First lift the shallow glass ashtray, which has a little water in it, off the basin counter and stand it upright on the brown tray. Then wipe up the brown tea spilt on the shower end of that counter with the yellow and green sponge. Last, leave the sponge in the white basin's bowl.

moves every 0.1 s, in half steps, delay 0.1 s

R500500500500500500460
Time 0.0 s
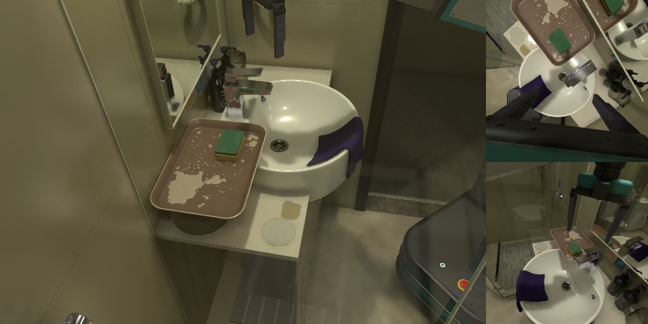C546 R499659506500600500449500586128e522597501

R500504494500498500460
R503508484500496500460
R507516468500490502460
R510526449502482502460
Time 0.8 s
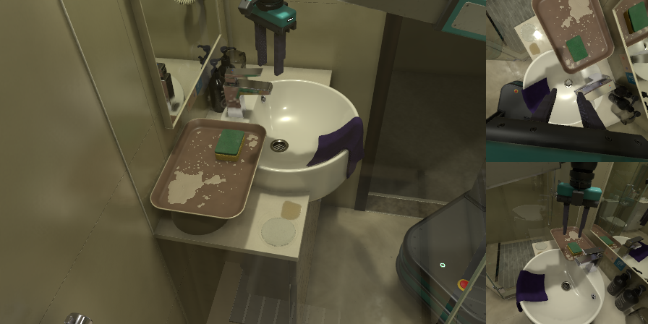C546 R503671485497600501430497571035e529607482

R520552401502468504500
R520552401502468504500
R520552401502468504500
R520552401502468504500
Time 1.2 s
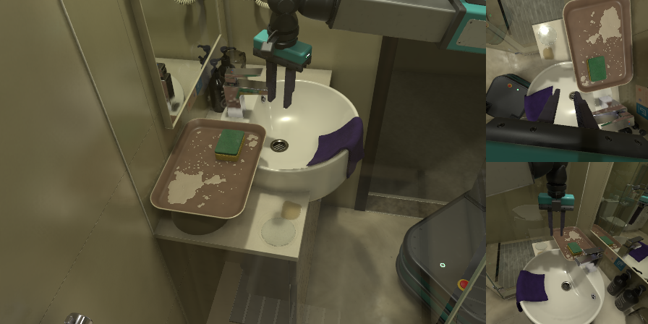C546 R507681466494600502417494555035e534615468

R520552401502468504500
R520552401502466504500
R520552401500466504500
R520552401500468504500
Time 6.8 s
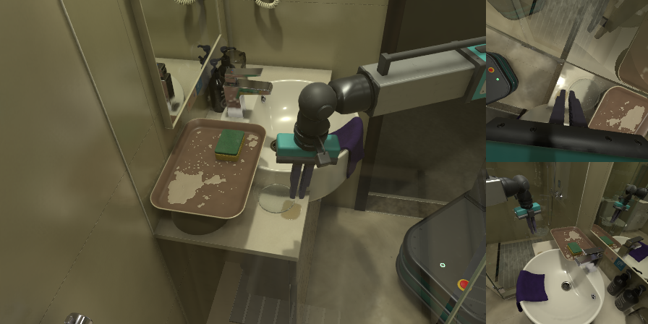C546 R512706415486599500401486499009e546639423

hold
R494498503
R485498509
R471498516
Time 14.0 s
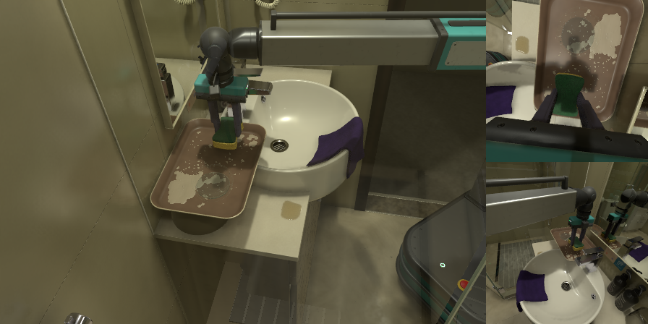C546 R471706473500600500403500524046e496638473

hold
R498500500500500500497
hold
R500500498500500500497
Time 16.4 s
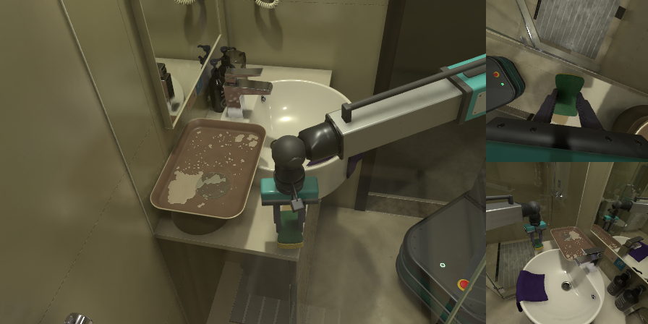C546 R508738413500600501400500503044e532665420

R503520514
R504508520
R506504525
R506502527
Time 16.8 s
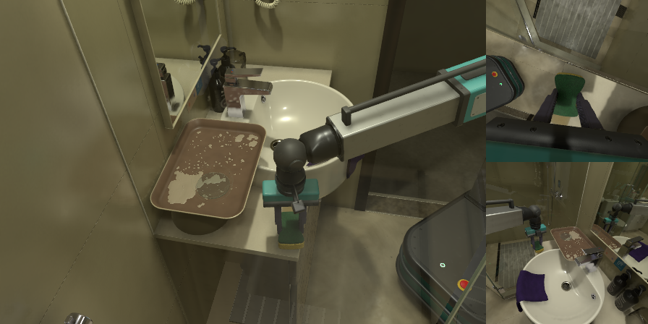C546 R509742416500600500400500503044e532669422

R506502527
R508502527
R508502531
R509502535
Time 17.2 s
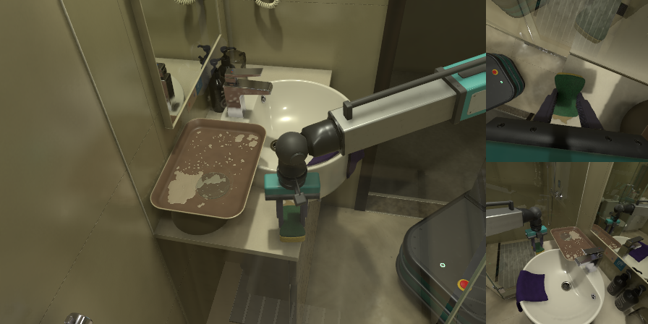C546 R510742421500600500400500503044e534669427

R509502537
R509502537
R509500537
R509500537
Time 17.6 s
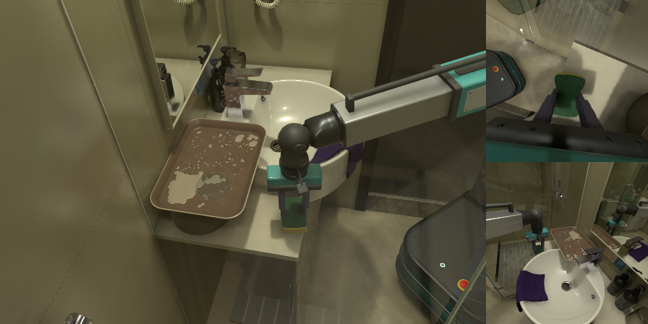C546 R512742429500600500400500503044e536669434

R509502537
R507502535
R504502530
R496502526500502500500
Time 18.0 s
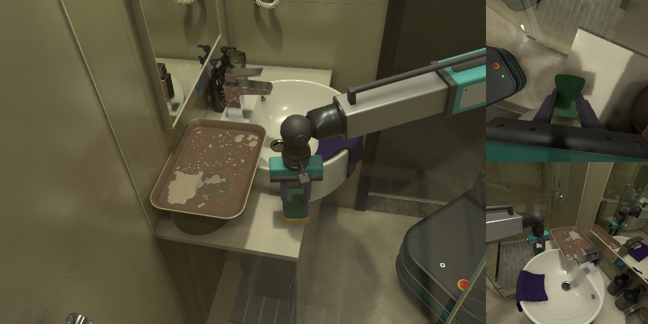C546 R513742435500600500400500503044e538669440

R483500517500506500500
R469500508500510500500
R464502503500512500500
R466502499502512500500
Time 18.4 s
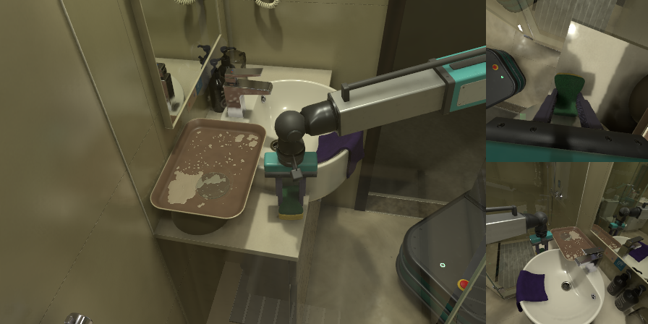C546 R509742437500600499400500509044e533669442

R475500484502508500500
R485500467
R492502451
R495500441
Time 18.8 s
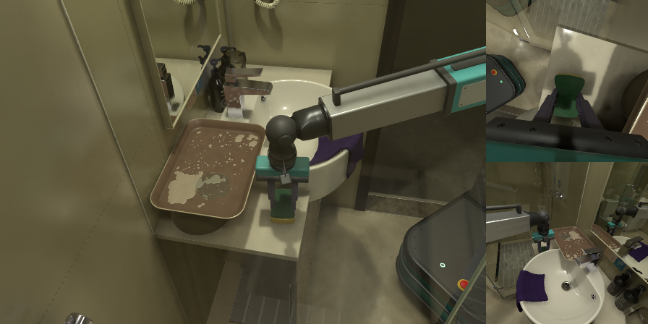C546 R505742433500600500401500512044e530669439

R497494444
R498482450
R499462460
R498446470
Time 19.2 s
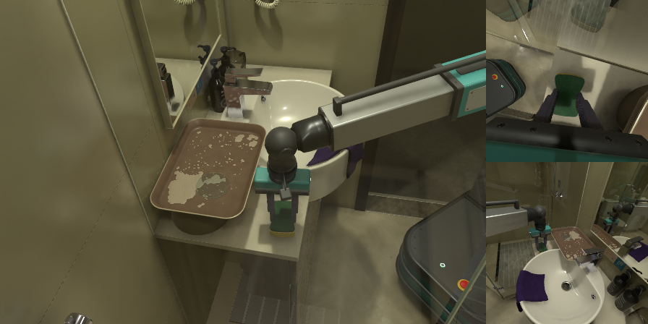C546 R504739422500600501401500512044e529668429

R500450478498500500500
R499464486
R499482492
hold
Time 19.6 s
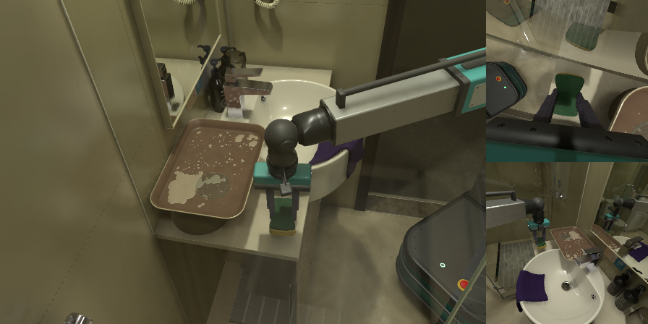C546 R504730418500600500401500512044e528660425

hold
hold
R502488504500502500500
R501474510
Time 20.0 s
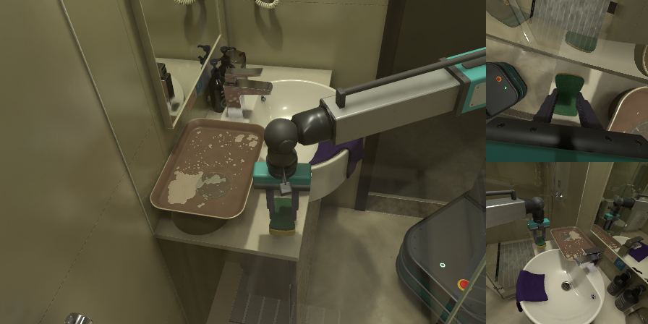C546 R504729418500600500401500513044e528658425

R502452520500506500500
R501436532500508500500
R506432549500508500500
R513442565500508500500
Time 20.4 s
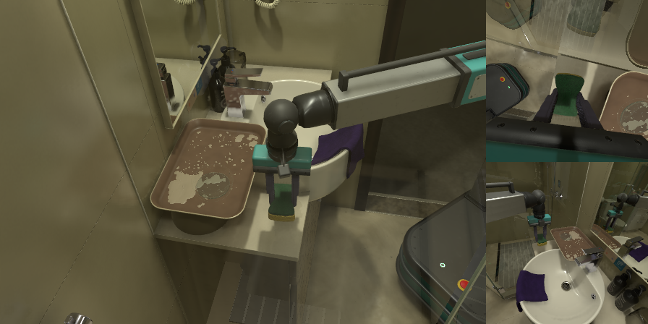C546 R505719423500600500401500517044e529651428

R517460584
R522478596500504500500
R524492604
R525498606502504498500
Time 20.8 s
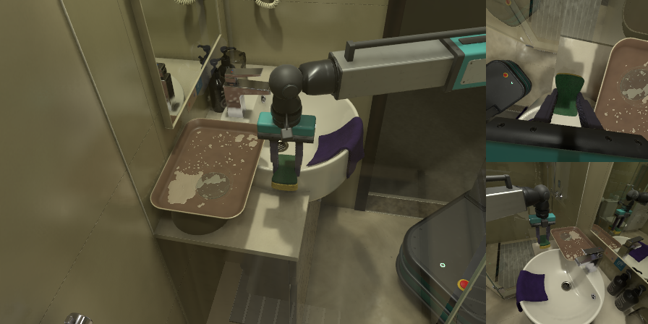C546 R510711444499600499402500521044e535643448

R525500606
R526502604502504500500
R526510604
R524520602500502500500
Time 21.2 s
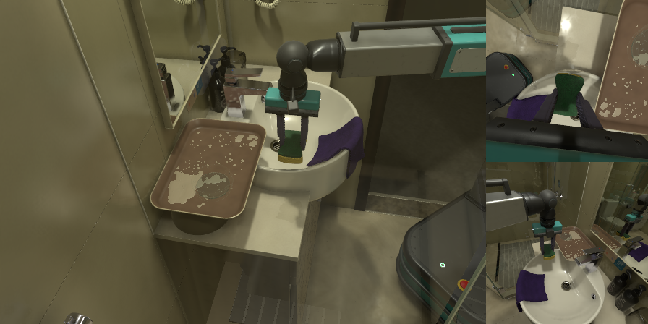C546 R514712464500600500403500523044e539643463

R518538596
R515554590
R512570579502502500500
R508580571
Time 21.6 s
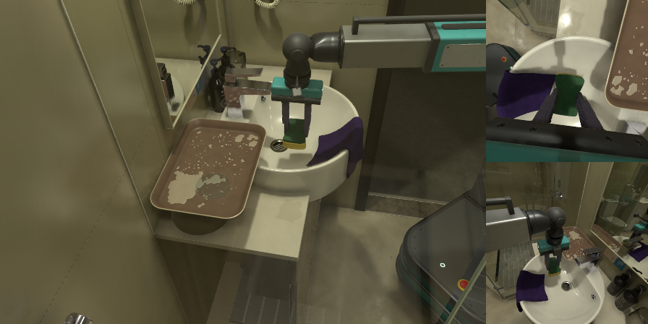C546 R519721484500600499403500524044e543649481

R505580561
R502572550
R501562532
R503552516
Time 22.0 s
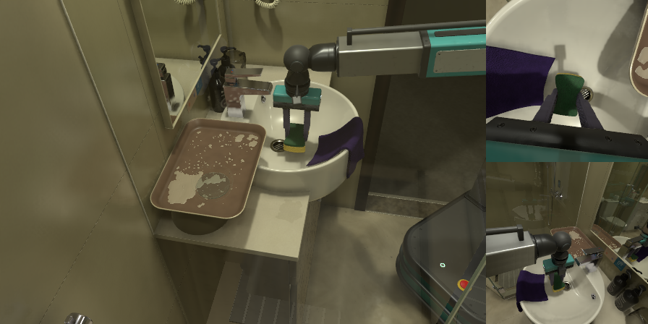C546 R520737496500600500403500525044e544664492

R502540504
R500528500500500500532
R498516500
R500508500
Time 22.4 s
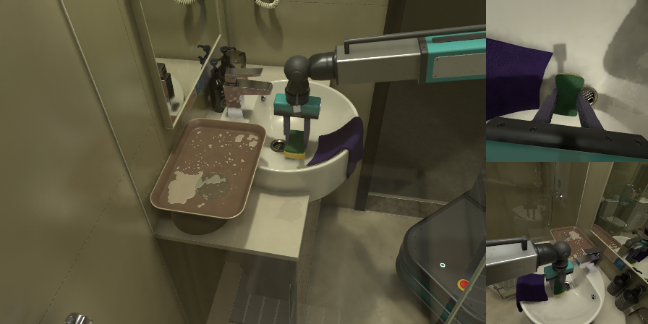C546 R520745497500600500403500525044e544672494

hold
hold
hold
hold
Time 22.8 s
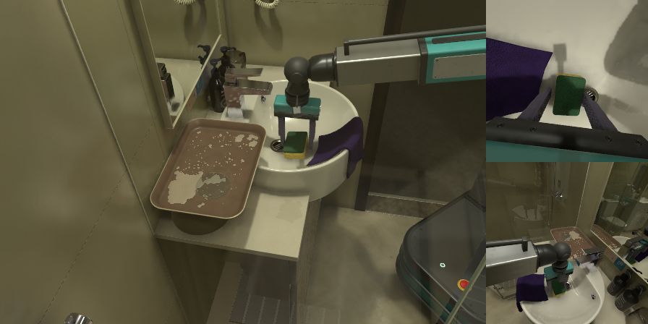C546 R520746497500600500403500525076e544672494

hold
R500486498
R500470498
R502446500
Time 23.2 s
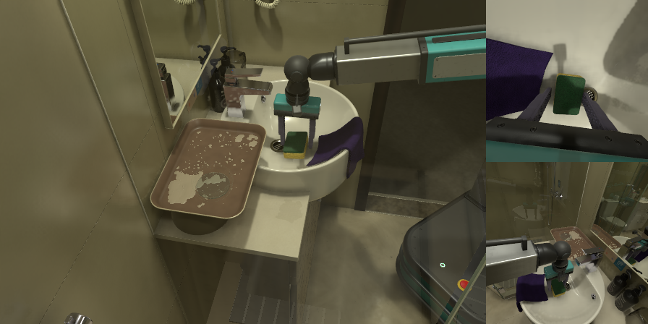C546 R520744497500600500403500525076e545671493

R504424500
R512406497
R523398494
R531396492
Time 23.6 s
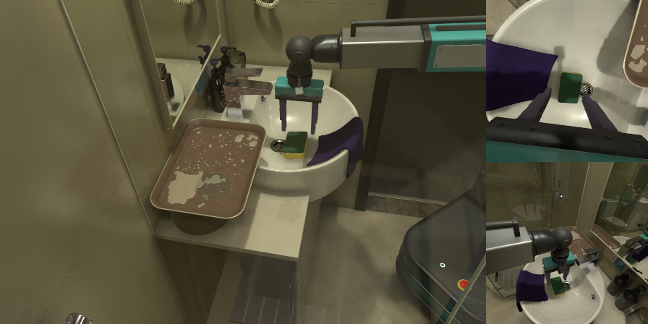C546 R522727497500600500403500525076e546658493

R537398491
R537408491
R533420491
R523442494
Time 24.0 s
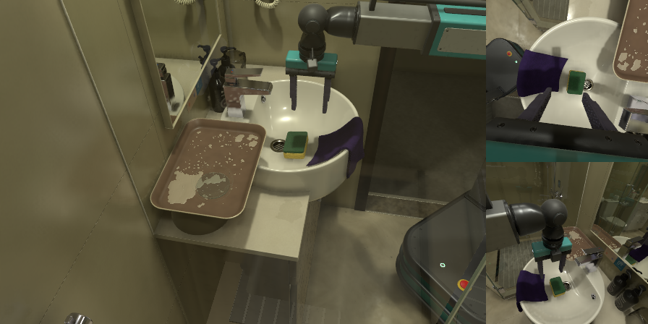C546 R530704495499600500403500525076e555637491

R514464497
R506484498
hold
hold
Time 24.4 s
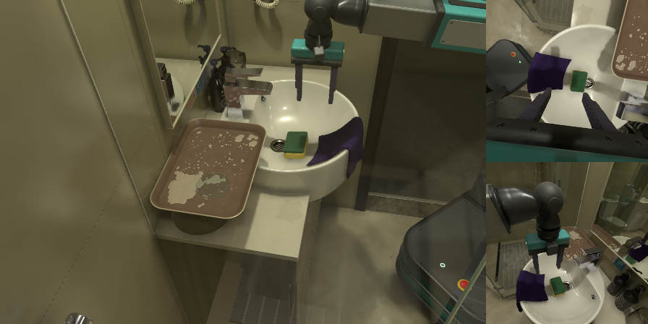C546 R532699494500600500403500525076e557633491

R500500500
hold
hold
hold
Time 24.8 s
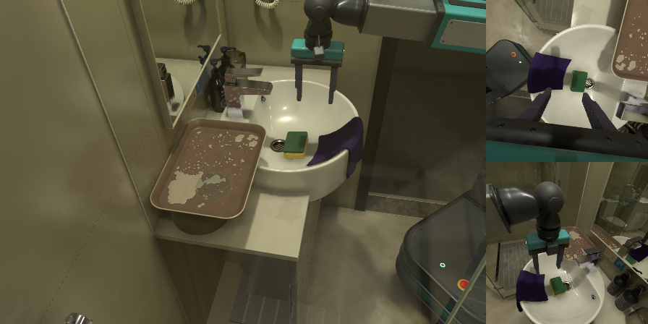C546 R532699494500600500403500525076e557633491

hold
hold
hold
hold
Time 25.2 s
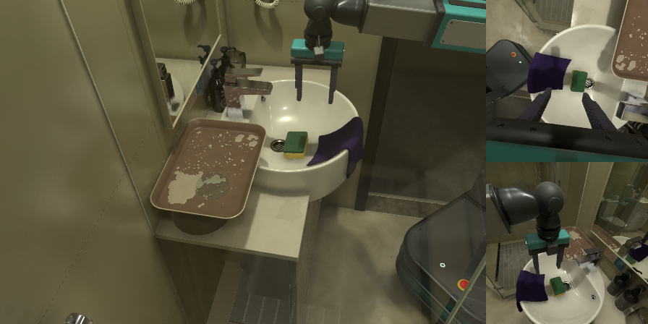C546 R532699494500600500403500525076e557633491

hold
hold
hold
hold
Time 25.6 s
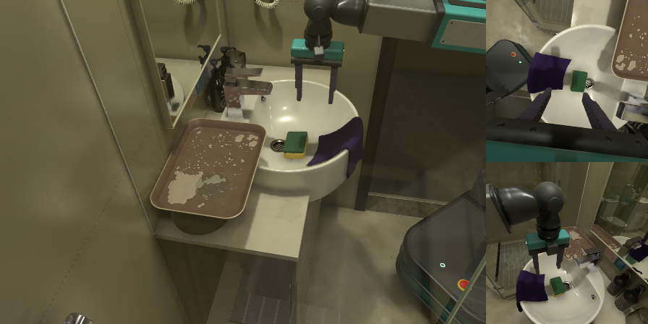C546 R532699494500600500403500525076e557633491

hold
hold
hold
hold
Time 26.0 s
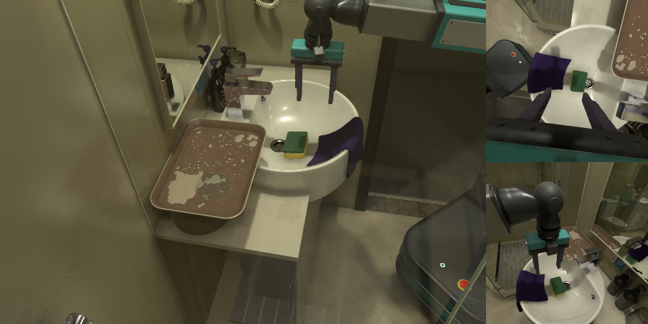C546 R532699494500600500403500525076e557633491

done
